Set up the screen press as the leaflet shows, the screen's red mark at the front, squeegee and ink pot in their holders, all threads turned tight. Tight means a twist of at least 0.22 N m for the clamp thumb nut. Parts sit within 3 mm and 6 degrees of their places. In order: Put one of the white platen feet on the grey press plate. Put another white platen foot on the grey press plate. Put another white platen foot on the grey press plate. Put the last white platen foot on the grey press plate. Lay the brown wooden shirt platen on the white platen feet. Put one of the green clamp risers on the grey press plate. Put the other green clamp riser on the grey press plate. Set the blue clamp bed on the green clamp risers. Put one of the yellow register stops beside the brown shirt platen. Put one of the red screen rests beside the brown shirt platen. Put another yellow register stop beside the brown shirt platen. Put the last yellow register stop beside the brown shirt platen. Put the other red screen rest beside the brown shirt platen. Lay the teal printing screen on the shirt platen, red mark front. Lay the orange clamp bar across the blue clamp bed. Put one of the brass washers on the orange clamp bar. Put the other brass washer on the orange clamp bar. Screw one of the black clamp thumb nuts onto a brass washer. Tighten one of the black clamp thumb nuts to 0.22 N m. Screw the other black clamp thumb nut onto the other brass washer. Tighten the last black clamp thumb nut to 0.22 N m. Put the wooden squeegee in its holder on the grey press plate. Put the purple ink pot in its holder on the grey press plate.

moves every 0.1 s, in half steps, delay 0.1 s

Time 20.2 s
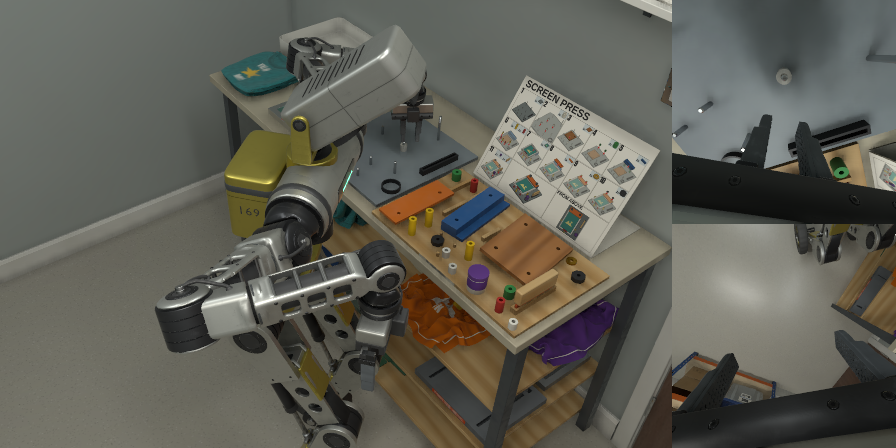C542 R510744436500600500528500596110e441700421 L546793663501600501600499498028e473727662

L528500394498538500500e546498515
L527500396498538500500e554498515
L527500396498538500500e567502514
L527500396500538500500e578504512
L526500394500538500500e590504509
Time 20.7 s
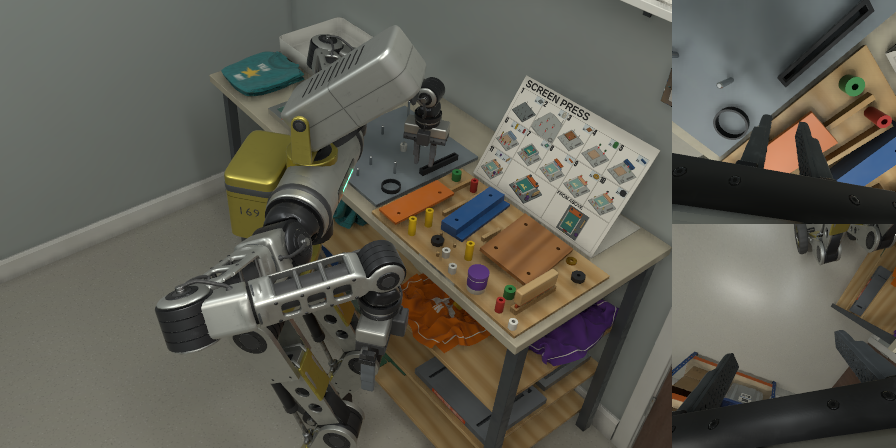C542 R510744437500600500528500596110e441701421 L553793635500600501593500463028e487727666

L526500394498538500500
L524502394498540500500
L520502395498540500500
L518500394498538500500
L516500392500538500500
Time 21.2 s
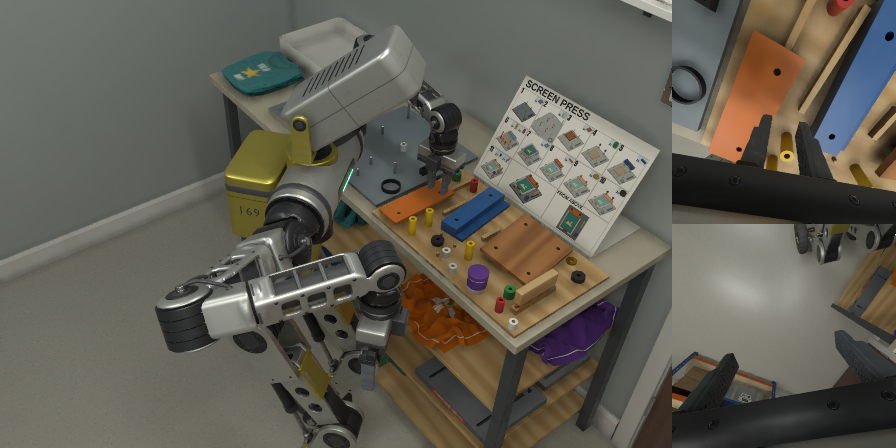C542 R510744437500600500528500596110e441700421 L559793607500600501574501433028e515727665

L512500393500540500500
L508500394498540500500
L504502395498538500500e609500425
L501512400500536500500e600498421
L499520412500532498500
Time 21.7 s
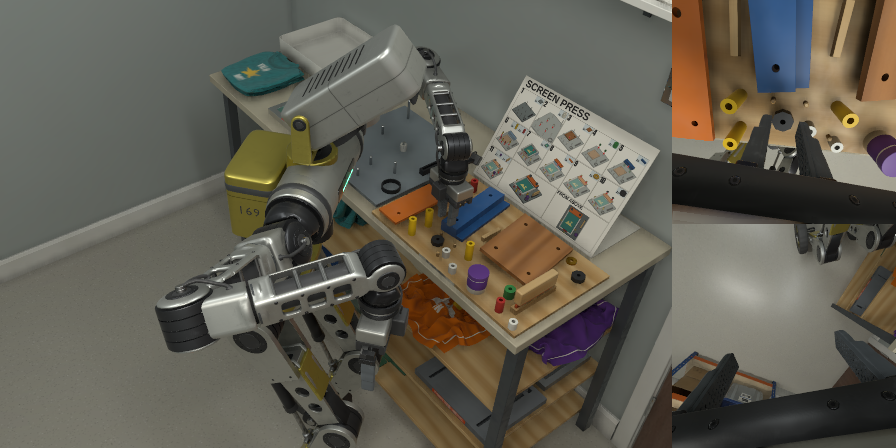C542 R510744437500600500528500596110e441700421 L561794578500600501545501411028e547728650

L499526441498522500500
L500528471498510500500
L500520490
hold
hold
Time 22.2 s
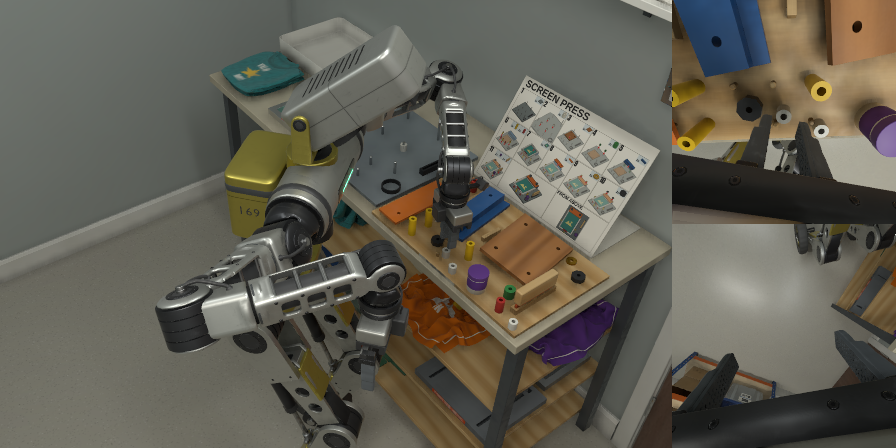C542 R510744437500600500528500596110e441701421 L561800567500600501533501406028e559730637

hold
L498522502500502500500
L498544502
L498550502
L500538500
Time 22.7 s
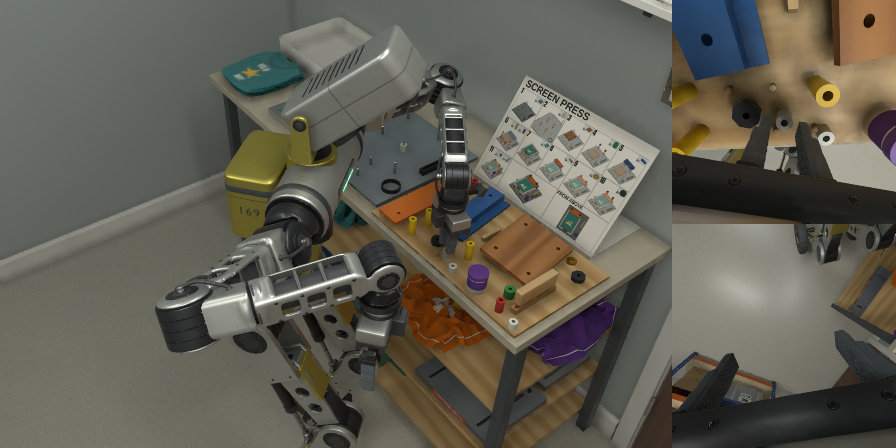C542 R510744437500600500528500596110e441701421 L560806567500600501532501405028e559732637

L500522500
hold
hold
L500498500498500500484
hold
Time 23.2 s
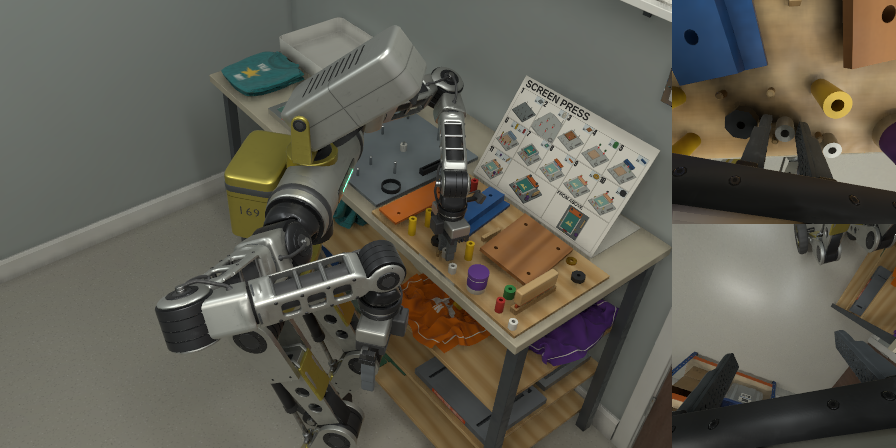C542 R510744437500600500528500596110e441701421 L560810567500600500532500405028e559735636

L500500500500500500500
hold
hold
hold
L500496500
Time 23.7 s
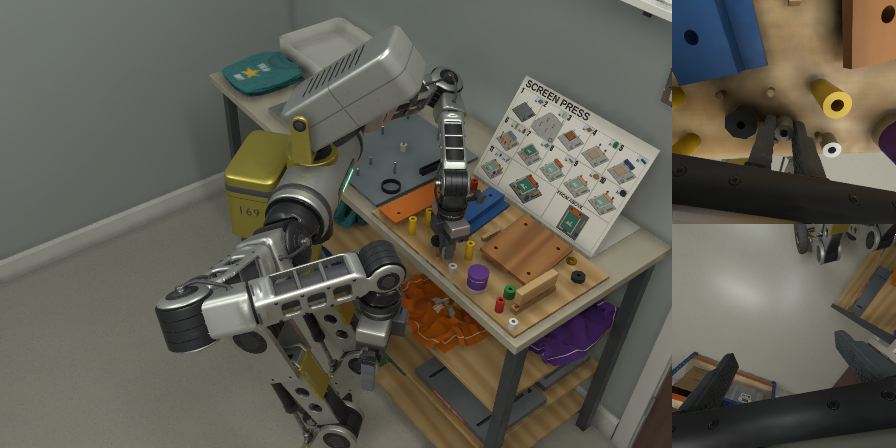C542 R510744437500600500528500596110e441701421 L560810567500600500532500405020e559735637

L500470502
L500444510500498500500
L502434536500492500504
L504438565500488500500
L507460589500484500500
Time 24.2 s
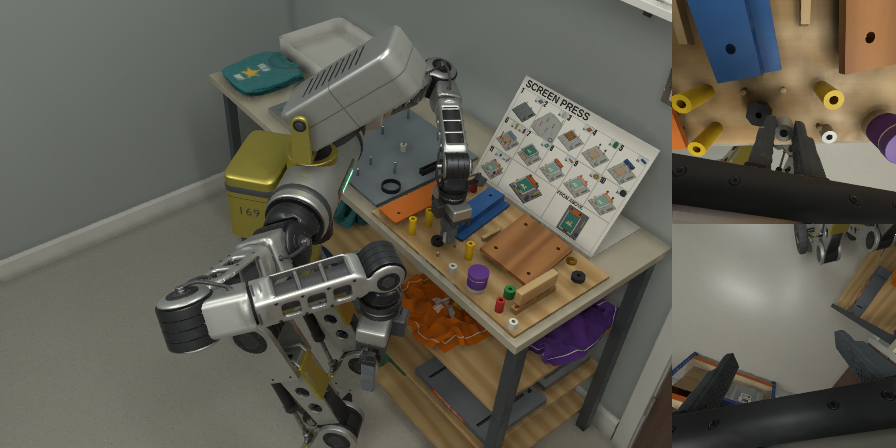C542 R510744436500600500528500596110e441701421 L561800571500600500535500406019e556730641

L507482601500482500500
L502494606502480502500
L497498607502480500500
L488500605502480500500
L482502604500480500500
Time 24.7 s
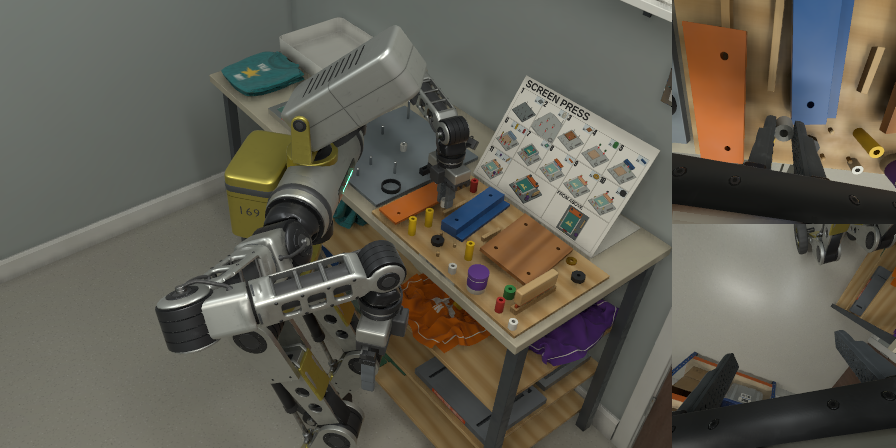C542 R510744436500600500528500596110e441701421 L561794600500600500551500414019e529727661

L477502603500480500500e380498524
Re500500500 L473500604502480500500e383502515
L469498603502480500500e388502504
L469500601500480502500e395498498
L466502599500480502500e408496491
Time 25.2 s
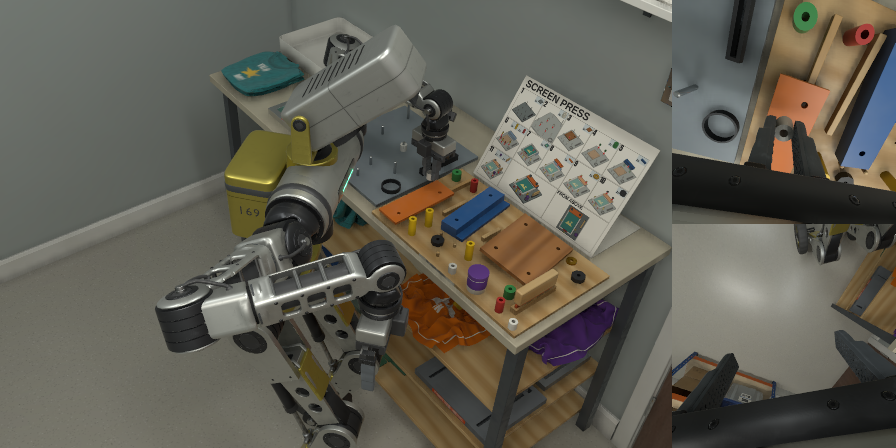C542 R510744437500600500528500596110e441700421 L554794628501600500566499425019e498727667

L464500600502480500500e415496486
L462500600502480500500e424496482
L462500598500480500500e435498481
L462500598500482500500e447498481
L462500600502482500500e457498483
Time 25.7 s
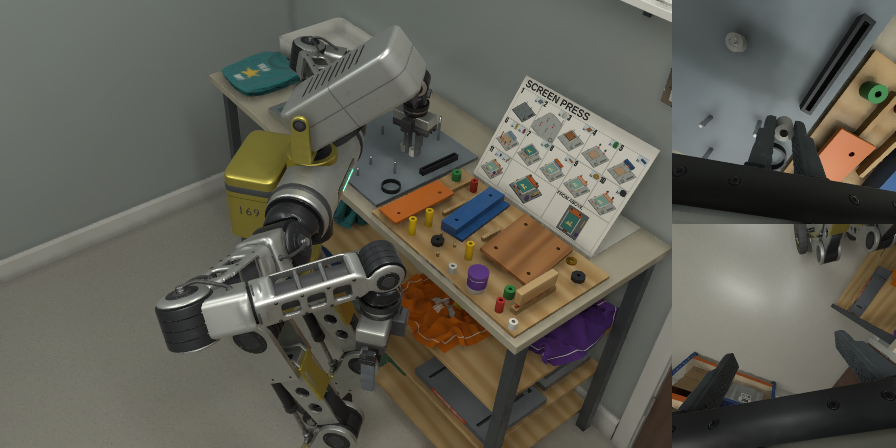C542 R510744437500600500528500596110e441701421 L545794654500600499579499439019e476726663

L460500599502480502500e466498487
L460500599500480502500e475500489
L462500598500480500500e482502492
L462500598502482500500e491502496
L463502594502482500500e498504498
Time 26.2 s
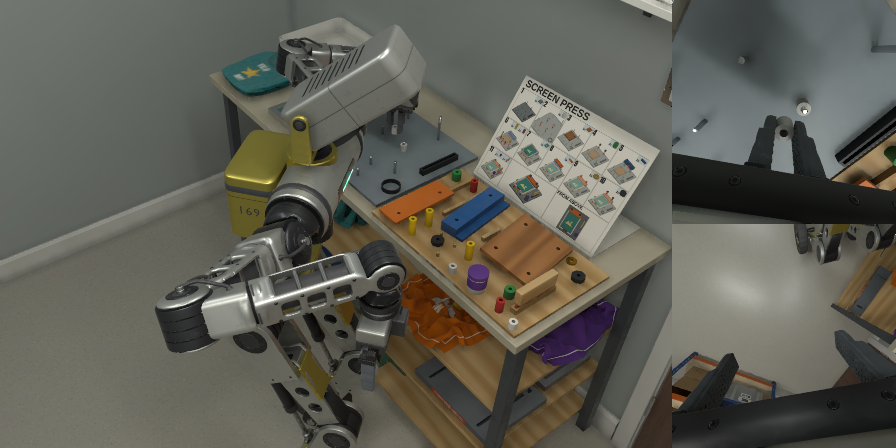C542 R510744437500600500528500596110e441700421 L534794681500600499589500454019e467726659

L467506585500484500500e505502503
L478514560500488500500e507506503
L487516536502492502500
L495510515
hold
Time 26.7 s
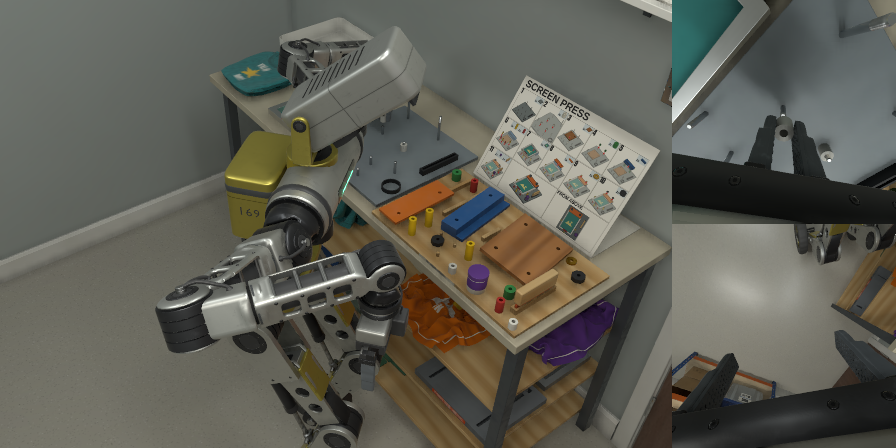C542 R510744437500600500528500596110e441701422 L528797698500600500593500464019e468728660

hold
hold
hold
L500510498
L500518498
L500520500
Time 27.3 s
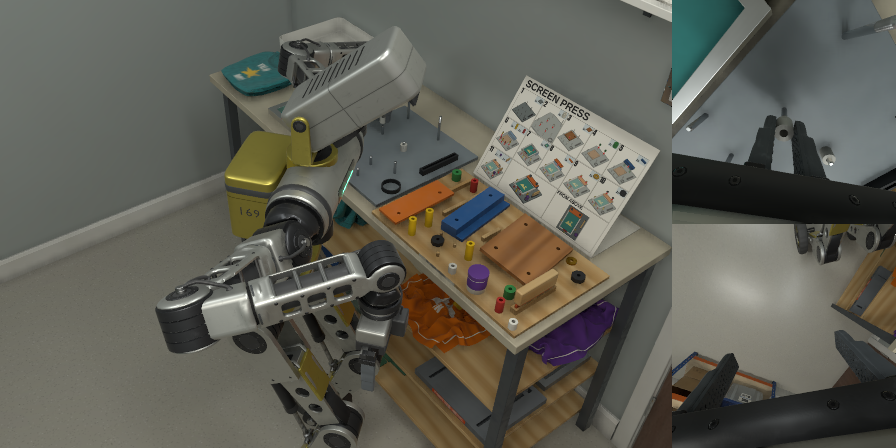C542 R510744436500600500528500596110e441701422 L528798697500600500593500464019e468728660

L500518500
L500518500
L500516500
hold
hold
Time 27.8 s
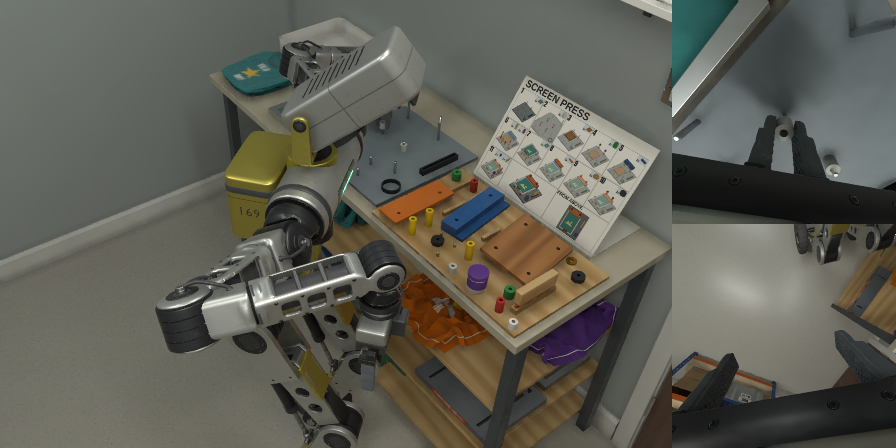C542 R510744437500600500528500596110e441701422 L528803697500600500593500464019e469729660

hold
L500514500
L500526500
L500530500e502514500
L500524500e502514500
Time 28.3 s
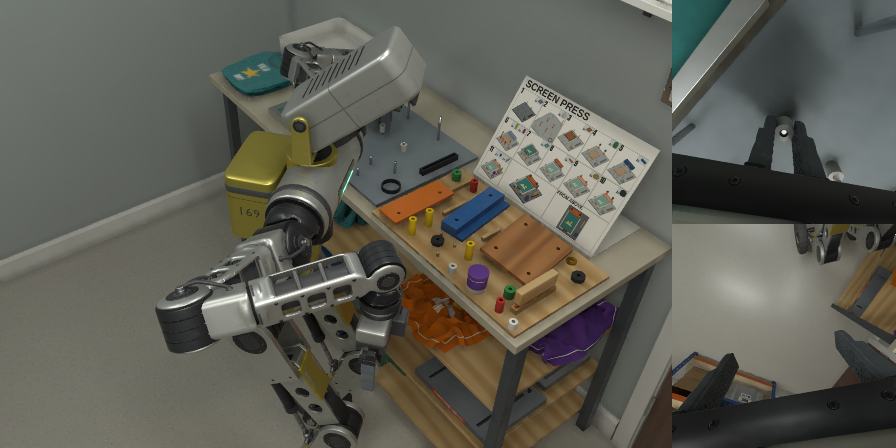C542 R510744437500600500528500596110e441701422 L528807698500600500593500464019e470730661

hold
L500504500500500500510
L500502500500500500509
hold
hold
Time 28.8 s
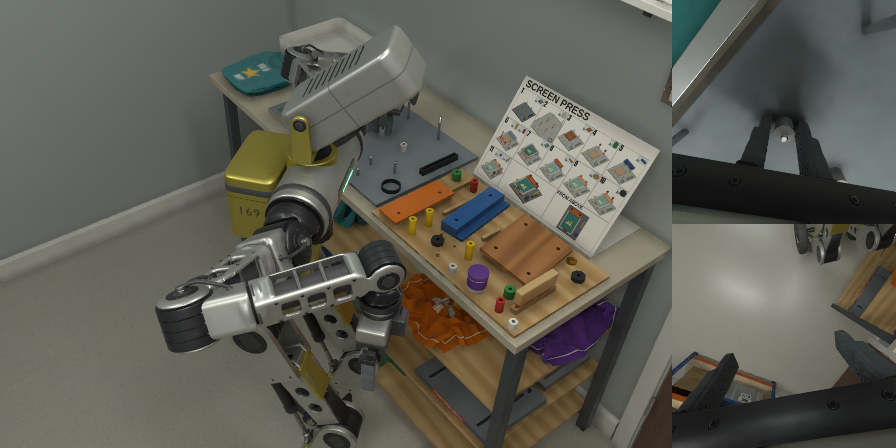C542 R510744437500600500528500596110e441701421 L528809697500600500593500464029e470732661

L500494500
L500468500
L500436498
L503408493500502500500e482470494
L505398485500504500504e484470491
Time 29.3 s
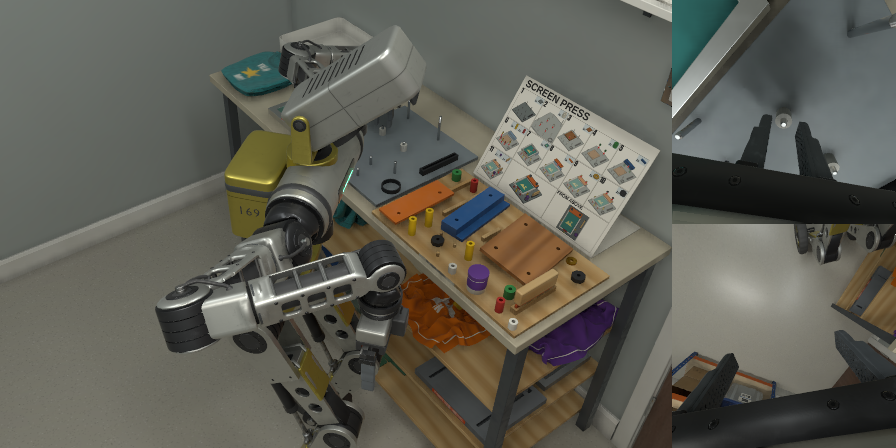C542 R510744437500600500528500596110e441701421 L528800697500600500593500464029e469729660

L513410458500512500500e484474491
L523432427498520500500e484480491
L531460405498524500500e493490495
L537482396500528500500e498494498
L538496393500528500500e509496504
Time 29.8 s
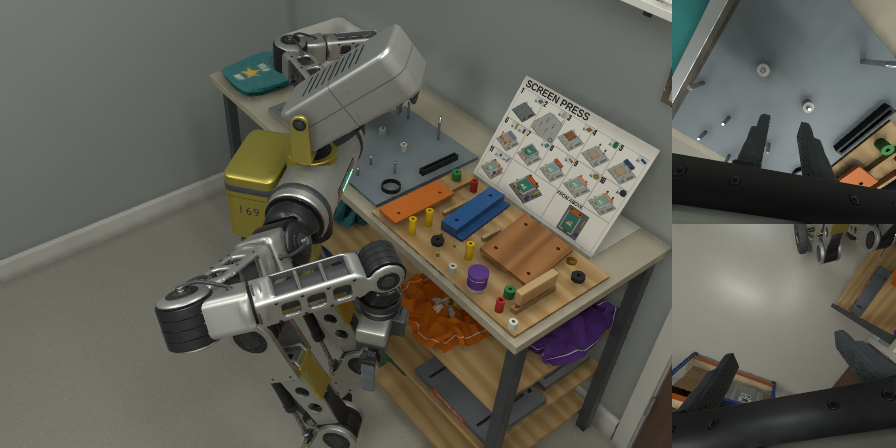C542 R510744437500600500528500596110e441700421 L534781681500600501587500450033e465723658

L538500392498528500500e521500510
L538500392498530500500e530500514
L538500392498530500500e539504518
L538502392498530500500
L538502392498528500500
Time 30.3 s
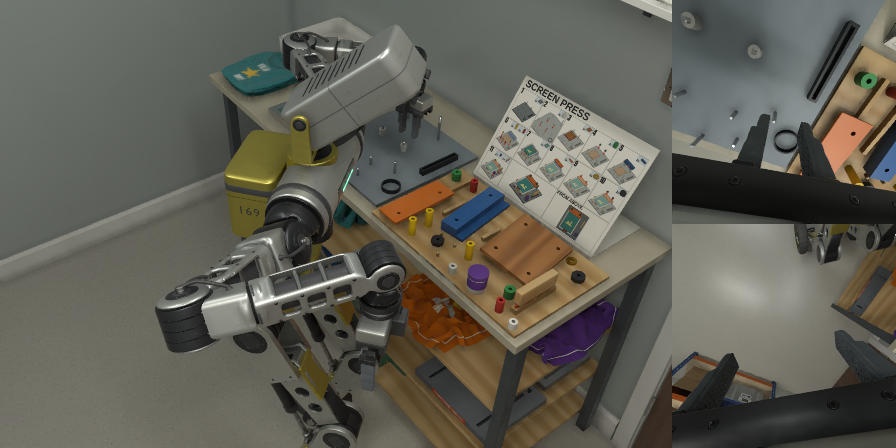C542 R510744436500600500528500596110e441700421 L543781652500600501570501429033e471722661

L536500392498528500500
L536500392500530498500e590508519
L536500392500530498500e600514517
L538500392498528500500
L538500392498528500500
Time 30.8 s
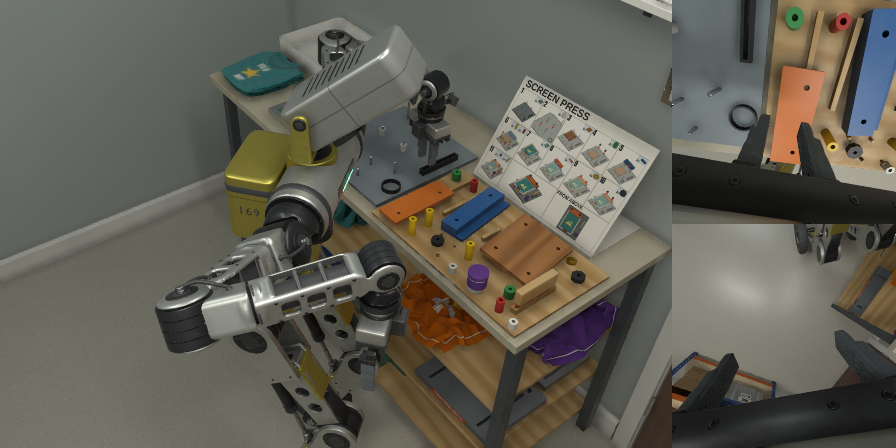C542 R510744437500600500528500596110e441701421 L553781623500600501548500412033e493724667

L536500392498530500500
L536500392500530500500
L536500392500528500500
L538500392498528498500
L538500392498528498500
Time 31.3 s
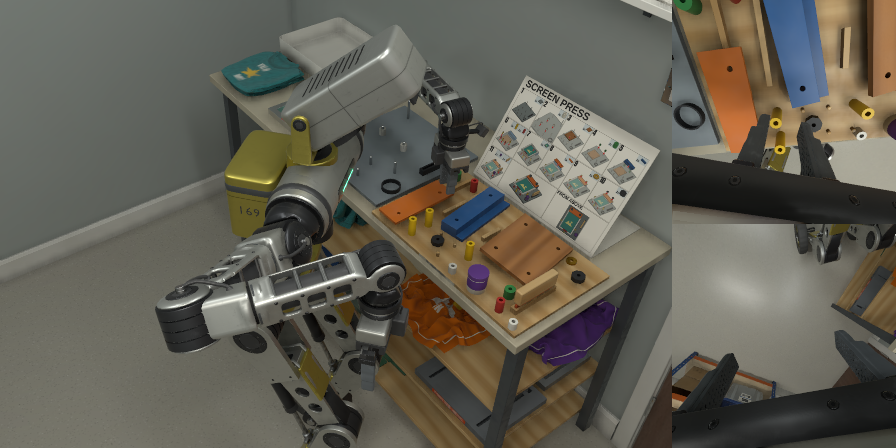C542 R510744437500600500528500596110e441701421 L563781594500600501524501403033e530727661

L536500392500530500500e612504423
L536500392500530500500
L538498392498530498500
L536500392498528500500
L536500394500528500500
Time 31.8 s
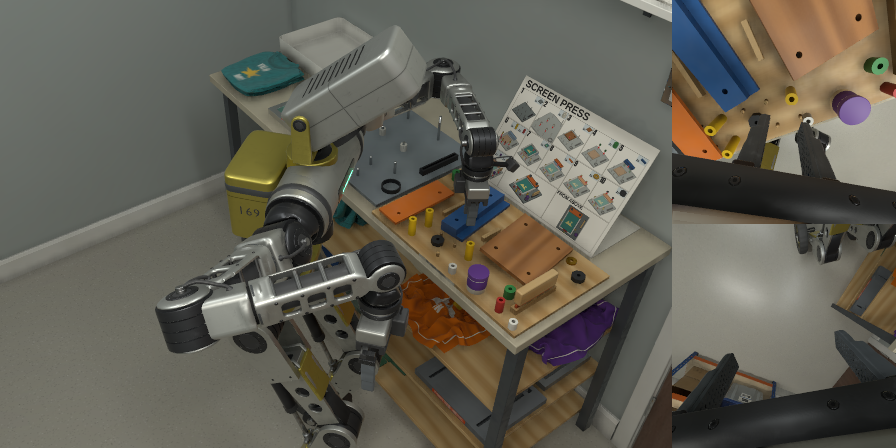C542 R510744436500600500528500596110e441701421 L572781565500600500496500400033e558728638

L538500392500530498500
L538500392498530498500
L536500394498528500500
L538500393498528498500
L538502393500530498500
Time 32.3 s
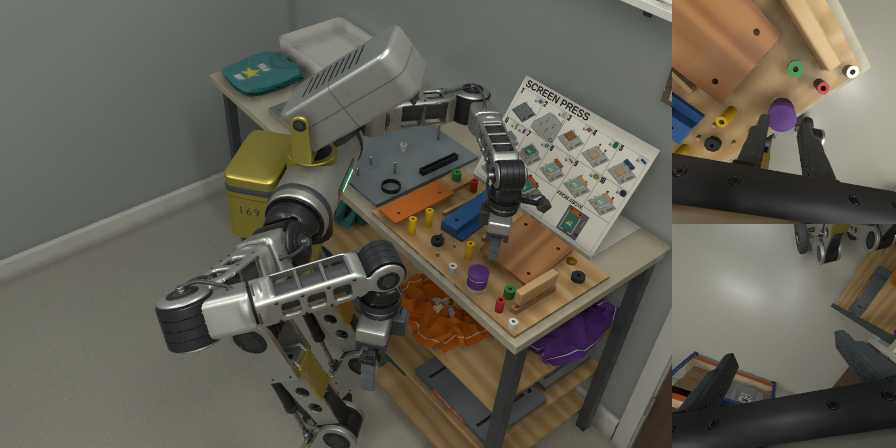C542 R510744437500600500528500596110e441701421 L581781539499600501473500404033e572730610

L537514396500530498500
L534532403498526498500
L527560427498520500500
L519580455500512500500
L510572479500506498500
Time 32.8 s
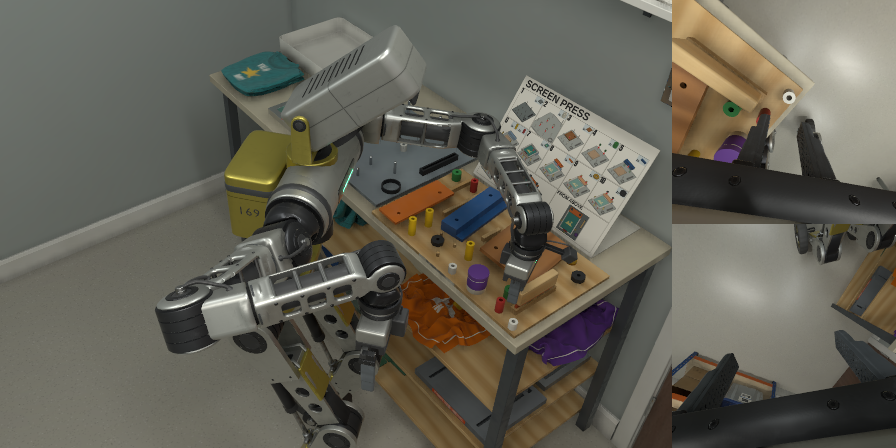C542 R510744436500600500528500596110e441701421 L590790511499600501450500414033e573732583

L505552495
L502526502
hold
hold
hold
L502524502
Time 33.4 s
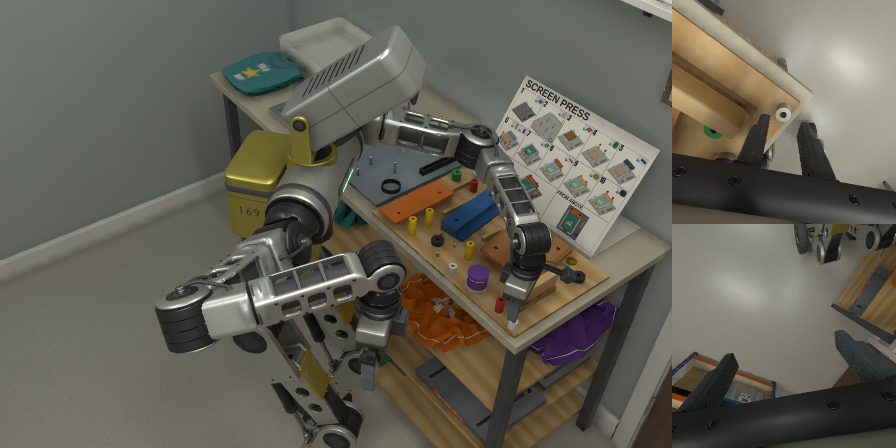C542 R510744436500600500528500596110e441701421 L591799510500600500448500414033e572738579

L502548502
L500554502
L500542500
L500522500
L500508500
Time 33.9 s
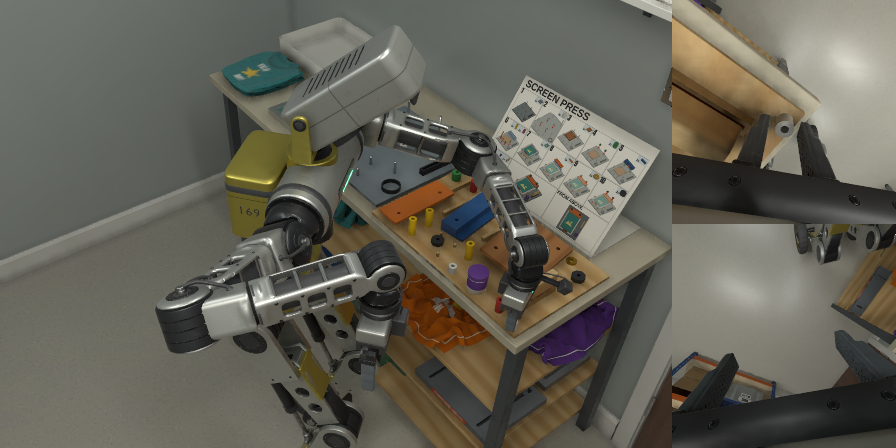C542 R510744437500600500528500596110e441701421 L591809510500600500448500414033e571742578

hold
L500500500498500500480
hold
hold
hold
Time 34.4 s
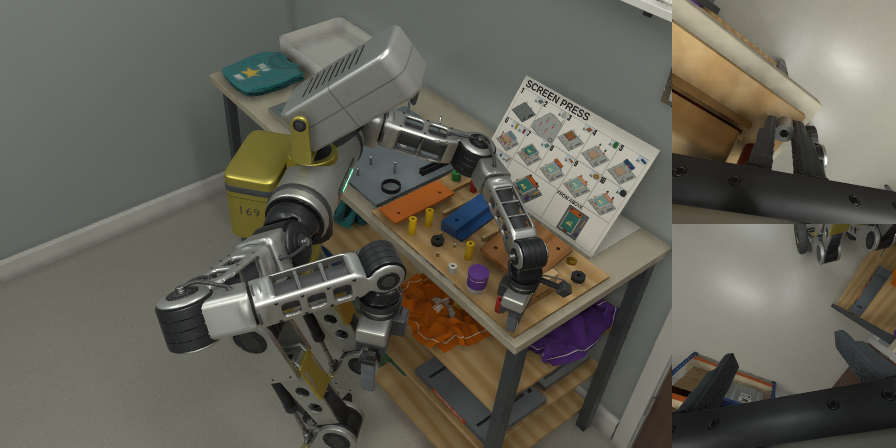C542 R510744437500600500528500596110e441701421 L591810510500600499448500414019e571743579

L500494500
L500470500
L500440502
L500416508
L499406523
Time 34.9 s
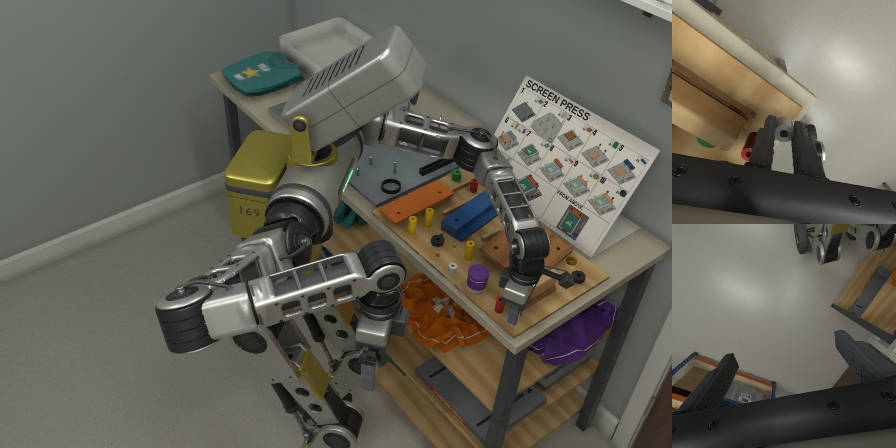C542 R510744436500600500528500596110e441701421 L591801510500600499448500414019e572740580

L496418550502498500500
L494440577502496500500
L494468595500494502500
L492488604
L490498606500496502500
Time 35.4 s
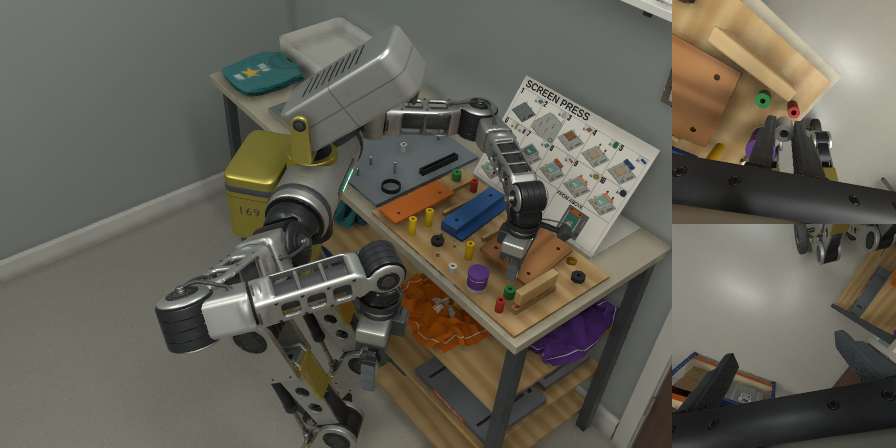C542 R510744437500600500528500596110e441701421 L590785528500600499451500413019e574731596

L491500608500494500500
L493502608500494502500
L493502608502496502500
L490504606502496502500
L490508605500494500500
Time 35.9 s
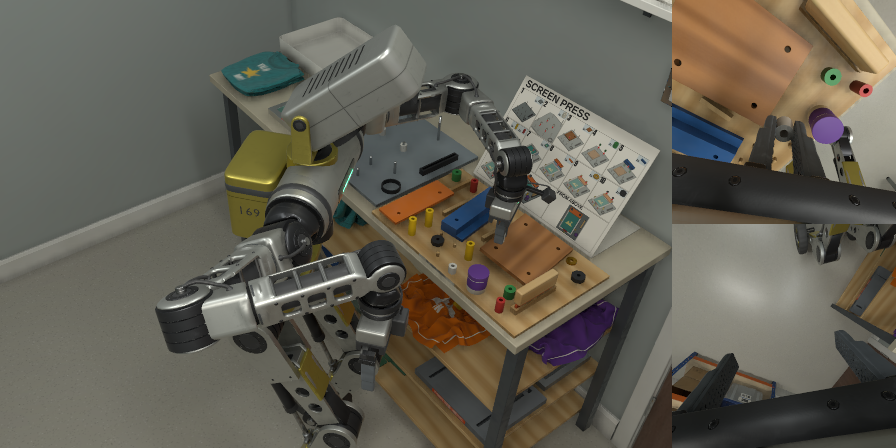C542 R510744437500600500528500596110e441701421 L588785557500600500454500411019e567731624

L492522596e449500575
L495536579500496500500e455502557
L496540548e471506535
L498536521
L501520506
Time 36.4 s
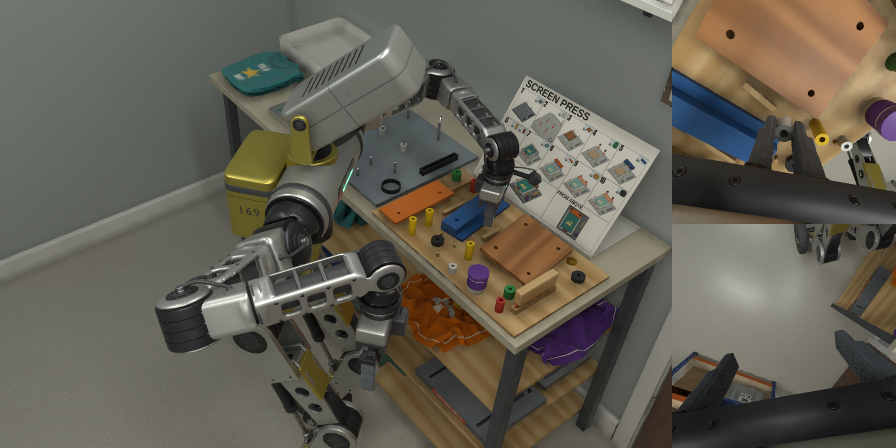C542 R510744437500600500528500596110e441701421 L586792577500600499458499409019e555731642

L502506502502500500500
hold
hold
hold
B500500506
B500500517
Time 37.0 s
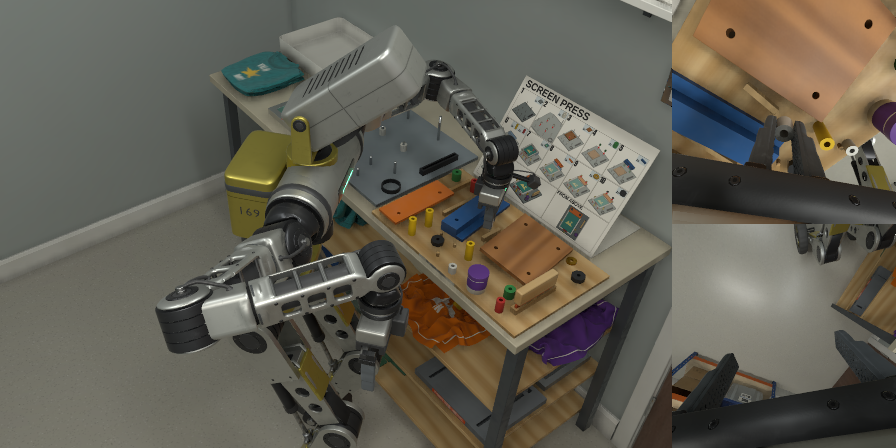C542 R510744437500600500528500596110e441701421 L586794577500600500458500409019e555732642

B500500529
R502500502 L498500502 B500500540
B500500551
B500500560
B500500568
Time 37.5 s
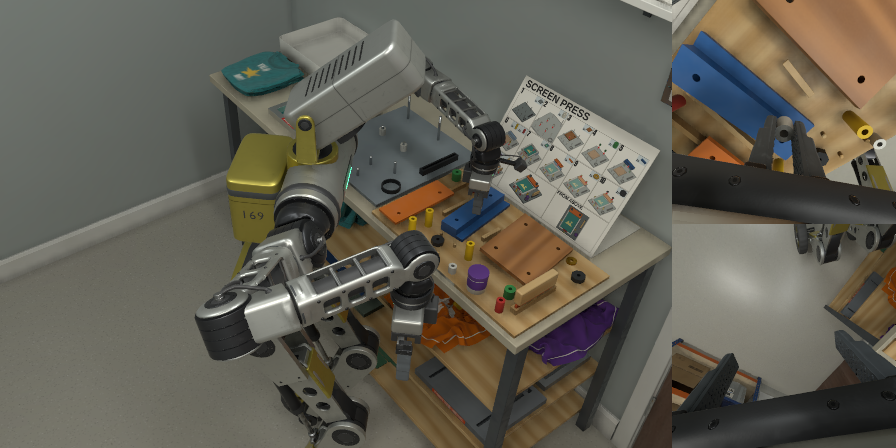C542 R525744443500600500514500599110e455701418 L580794593500600500471500404019e542732651

B500500573
B500500577
R500500502 B500500578
B500500578
B500500576
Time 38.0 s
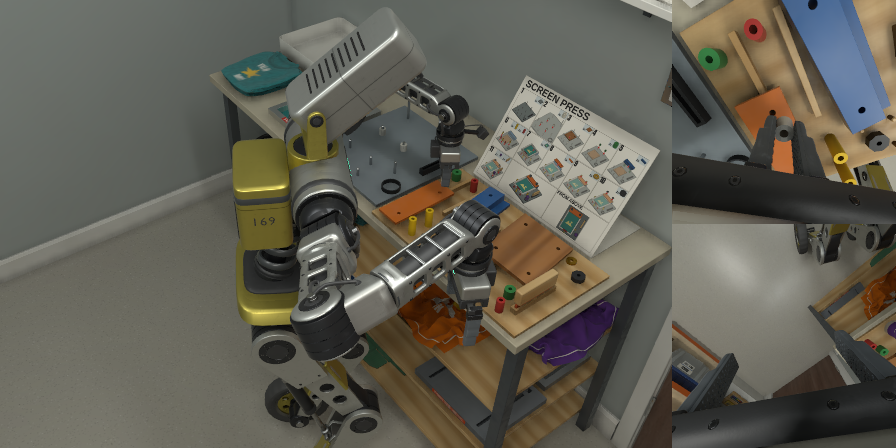C542 R551744462500600500486500599110e490701419 L562794621500600500498500400019e510732666

B500500571
B500500565
B500500558
B500500549
R500500498 B500500538
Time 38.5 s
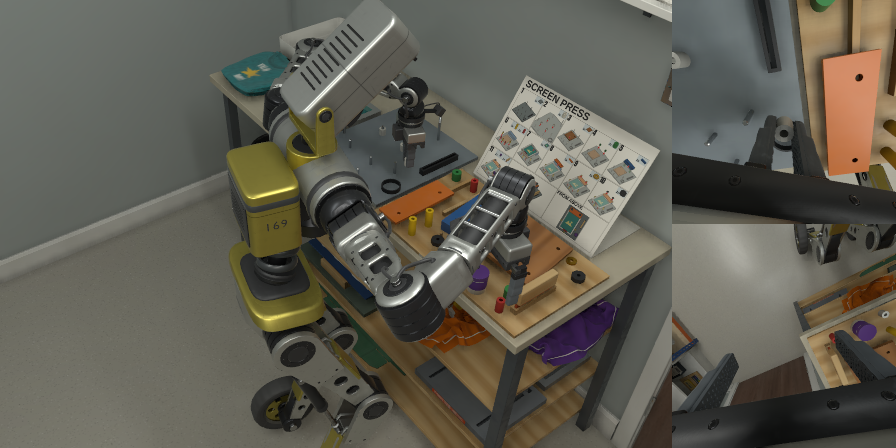C542 R568744483500600500462500593110e521701427 L540794640500600500523500403019e478732672

B500500526
B500500514
R500500498 L502500500
hold
hold
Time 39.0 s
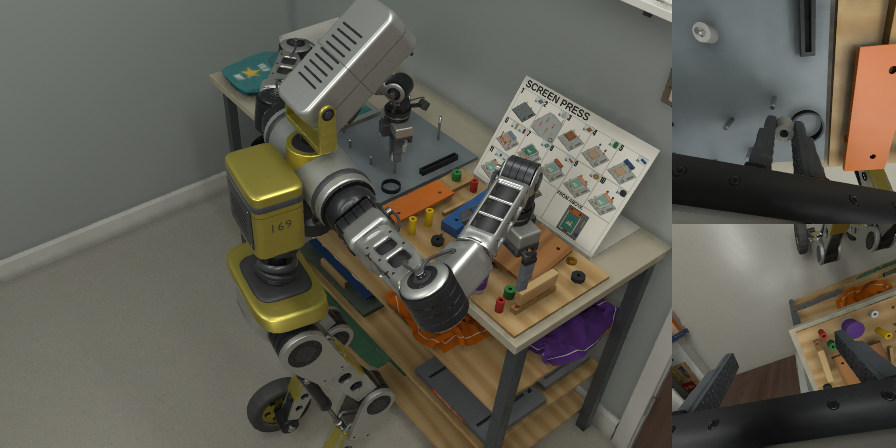C542 R571744490500600500456500590110e530701432 L533794645500600500529500404019e467732672

hold
hold
L478506521500498500500
L454510543
L439514558500496500500
L437514561500496500500
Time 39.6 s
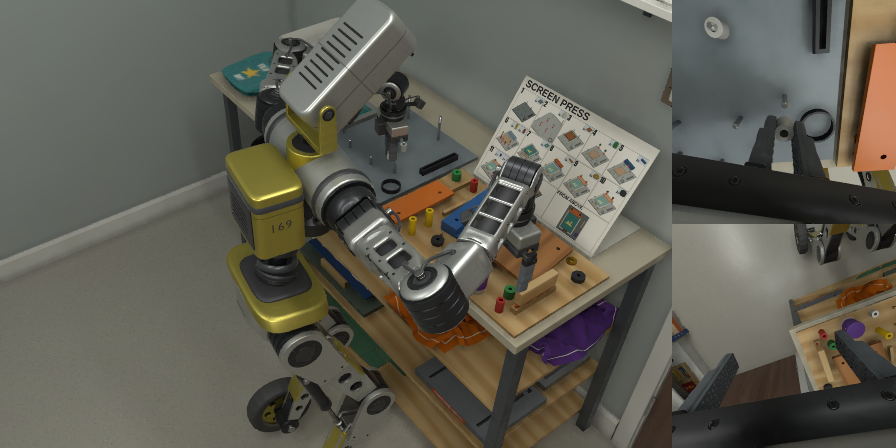C542 R571744489500600500456500590110e530701431 L529795649500600500530500405019e461732672

L449512548
L464508532500498500500
L483504516
hold
hold
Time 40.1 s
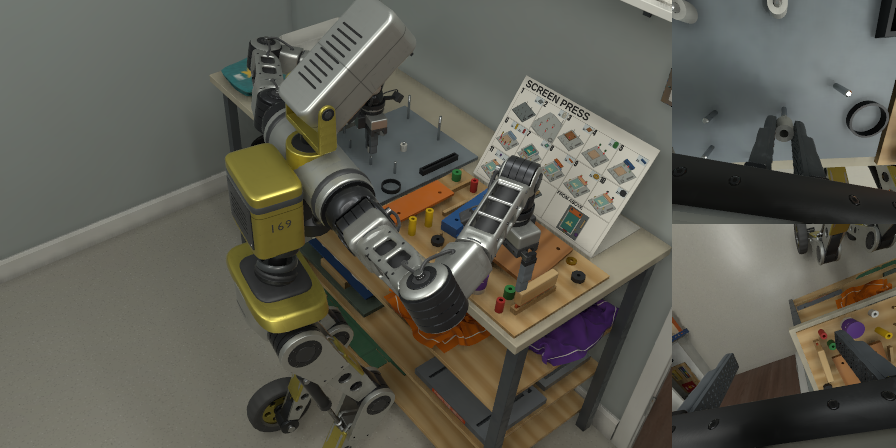C542 R571744489500600500456500590110e530701431 L518798660501600500532500405019e447731671

L500508500
L500516500
L500518500
L500516500
L500516500
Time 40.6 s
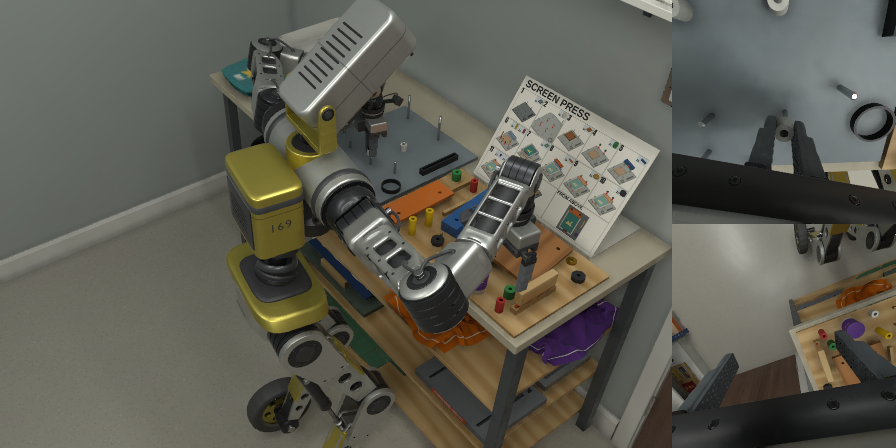C542 R571744489500600500456500590110e530701432 L518801660500600500532500405019e447731671

L500514500
L500508500
L500504500
hold
hold
L500512500
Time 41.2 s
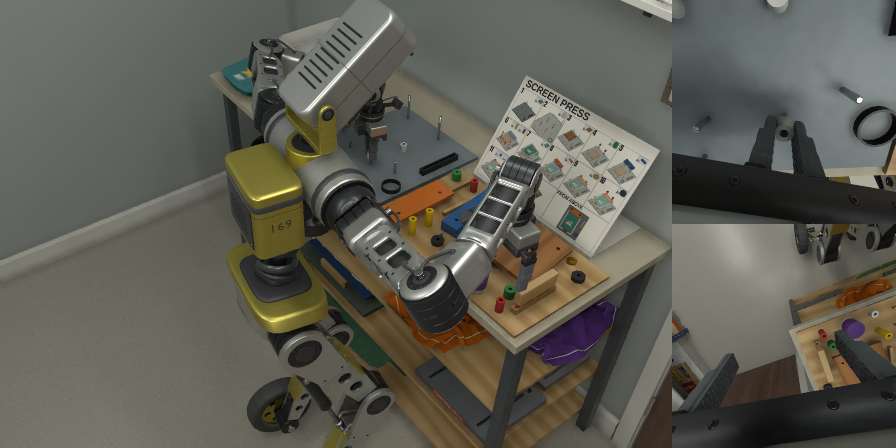C542 R571744489500600500456500590110e530701432 L518803660500600500532500405019e448732671

L500526500
L500530500
L500524500
L500512500
L500504500500500500510
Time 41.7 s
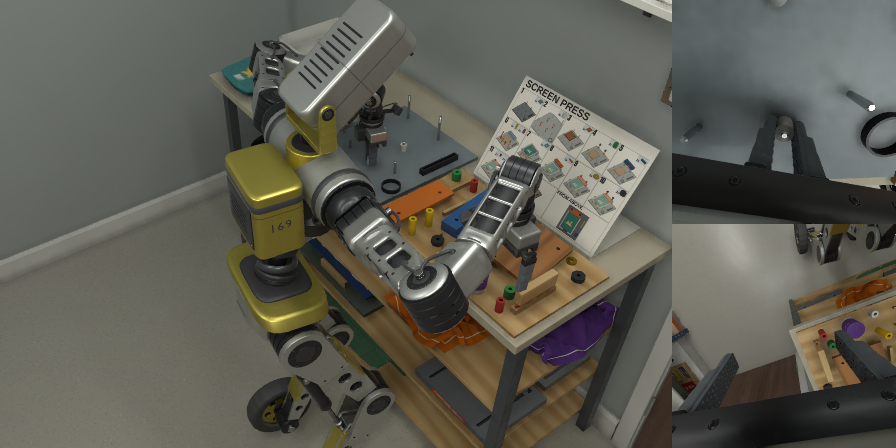C542 R571744489500600500456500590110e530701432 L518808660500600500532500405019e449734671

hold
hold
hold
L500494500
L500468500
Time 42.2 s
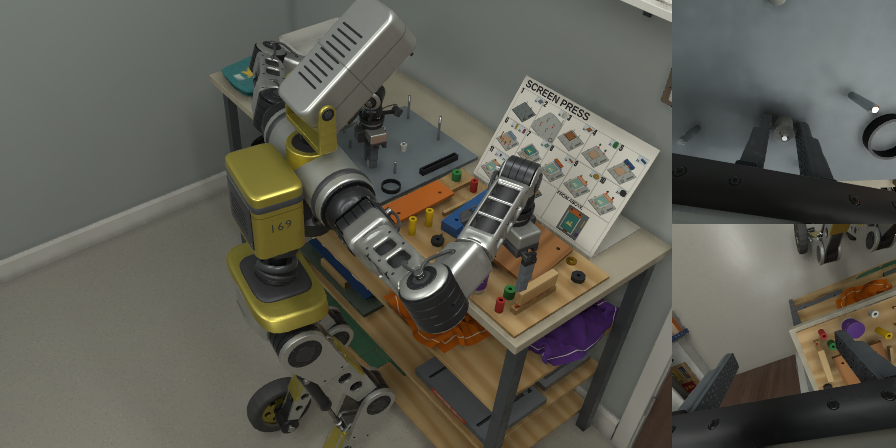C542 R571744489500600500456500590110e530701432 L518809660500600500532500405029e449734671

L503440495
L514430468500494500500
L526436439500488500503
L537458416500484500500e559494506
L541482405500482502500
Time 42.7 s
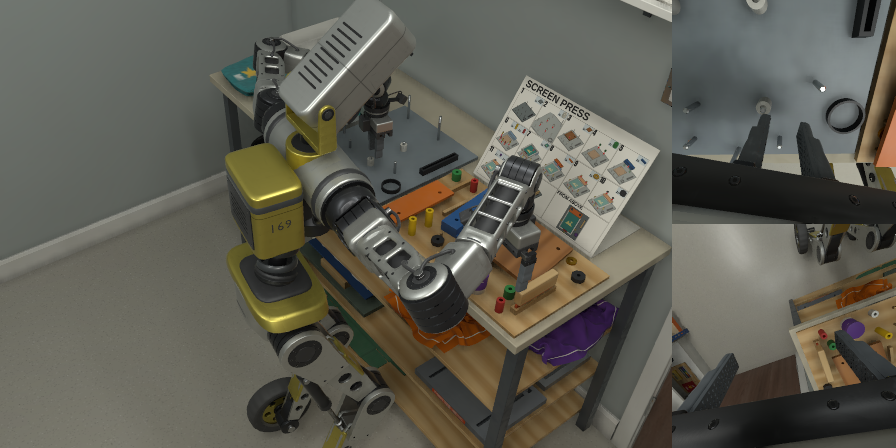C542 R571744489500600500456500590110e530701432 L521794651501600500538500407032e451731672

L544496399500482502500
L544500399500480500500
L544500399500480498500
L546500398498480498500
L546502398498480500500
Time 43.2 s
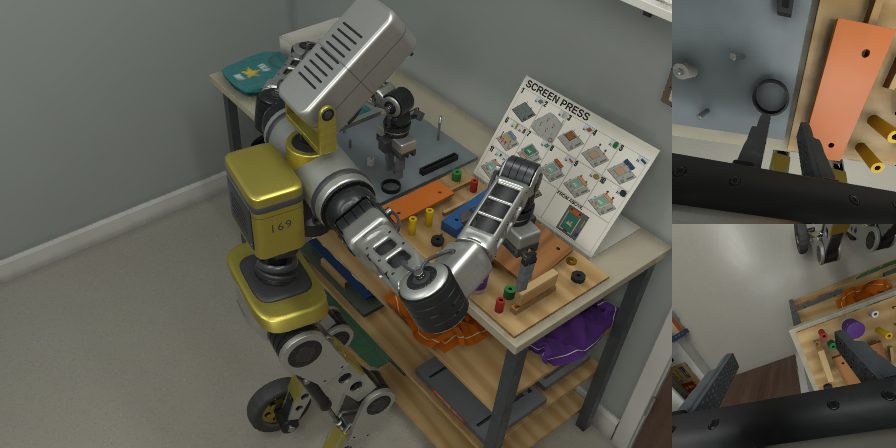C542 R571744489500600500456500590110e530701432 L533793624500600501553501415032e475734670

L544502399500480500500e602510460
L544500399500480500500e602504449
L544500399500482500500
L544500399498482498500
L544500399498480498500
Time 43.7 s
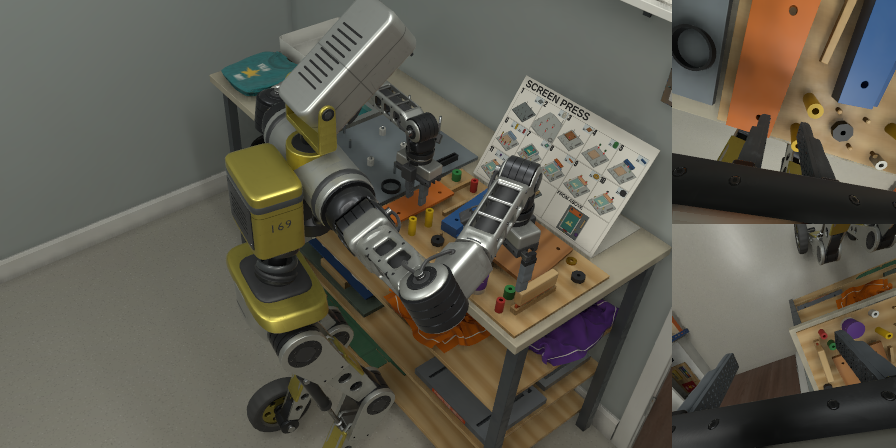C542 R571744489500600500456500590110e530701431 L544793597499600501568501426032e502737658

L544500400500480500500
L544500399500482500500
L544500399500482498500
L544502400500480498500
L543512407500482498500
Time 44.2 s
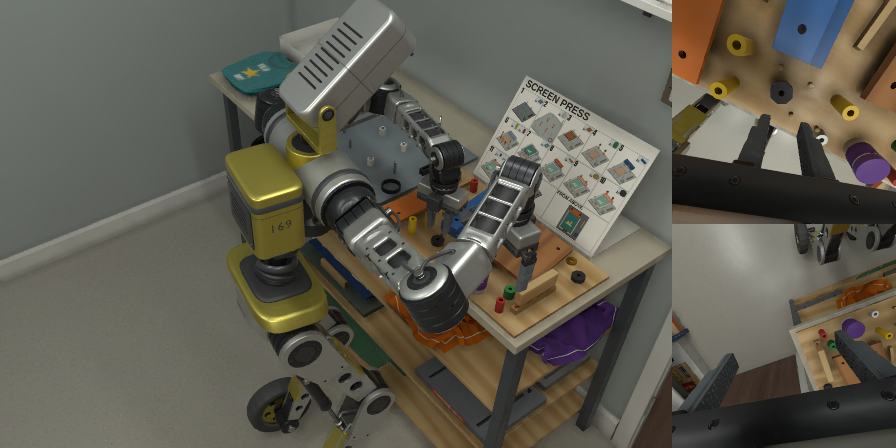C542 R571744489500600500456500590110e530701432 L556793569500600501580501440032e522739636

L537520416498484498500
L525528444498490498500
L513530473
L507520492500498500500
L502508500
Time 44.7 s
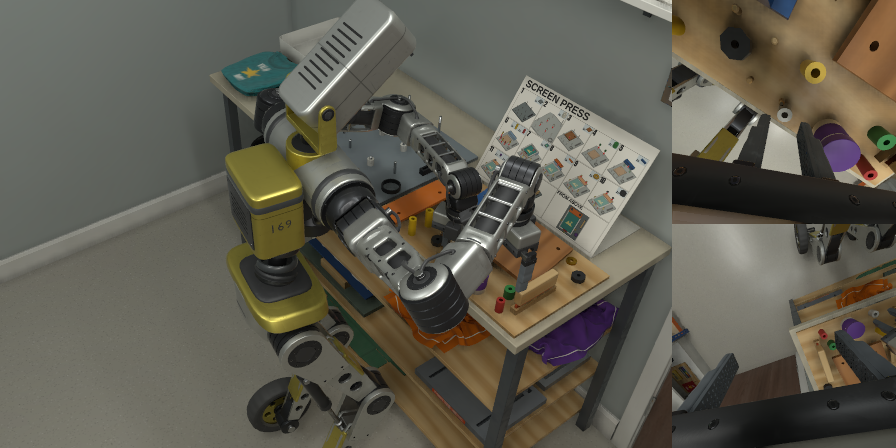C542 R571744489500600500456500590110e530701431 L563799554500600500585501448032e529742618

hold
hold
L500524502
L500546502500500498500
L500550500
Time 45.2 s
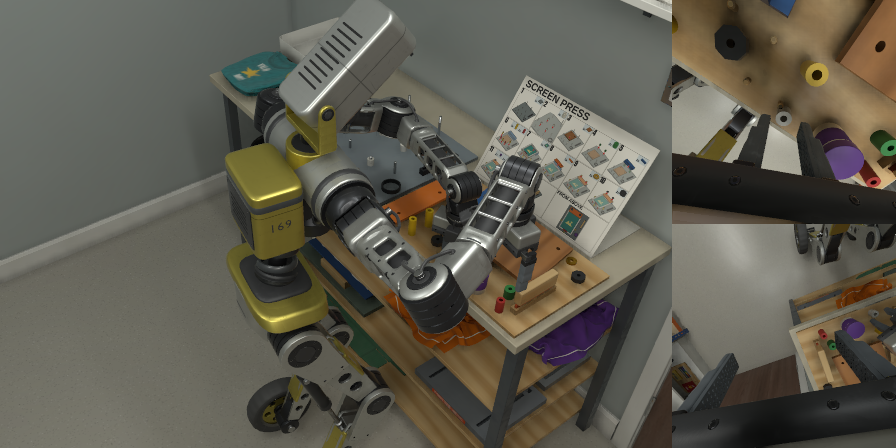C542 R571744489500600500456500590110e530701431 L563803554500600500586501449032e529743617

L500538500
L500522500
hold
hold
L498500500500502500480
